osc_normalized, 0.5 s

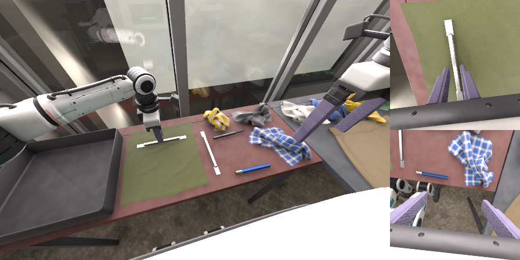R 277 -390 1023, 0 0 -100, 0 -100 0, 128. L 517 41 838, 3 0 -100, -100 0 -3, 24. Base. Head -14 49. Camera 146 -19 1277, 64 -16 -75, -25 -97 0

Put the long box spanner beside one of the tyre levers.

[0.000, 0.000, 0.000, 0.000, 0.000, 0.000, -1.00, -0.002, 0.006, 0.177, 0.000, 0.000, 0.000, 0.58, 0.000, 0.000, 0.000, 0.000, 0.000]
